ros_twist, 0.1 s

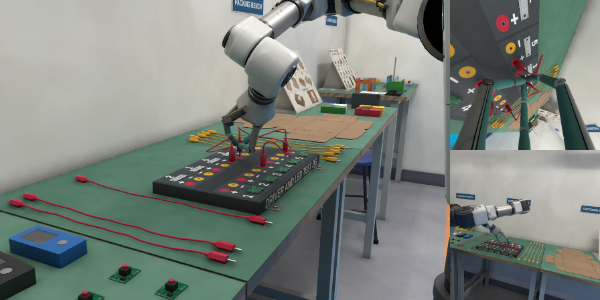R 500 -306 864, 47 -57 -68, 43 -53 73, 2, tips 0 -4 197, 9 3 198, -9 3 198. Base. Camera 96 605 1102, 43 -87 -25, -90 -44 1

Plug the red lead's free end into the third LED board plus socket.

twist: {linear: {x: 0.003, y: 0.002, z: -0.022}, angular: {x: 0.00, y: 0.00, z: 0.00}}
gripper: {position: 0.000}
thumb: {thumb_x: 0.000, thumb_y: 0.000, thumb_z: 0.000}
index: {index_x: 0.000, index_y: 0.000, index_z: 0.000}
middle: {middle_x: 0.000, middle_y: 0.000, middle_z: 0.000}
cmd_vel: {linear: {x: 0.000, y: 0.000}, angular: {z: 0.00}}
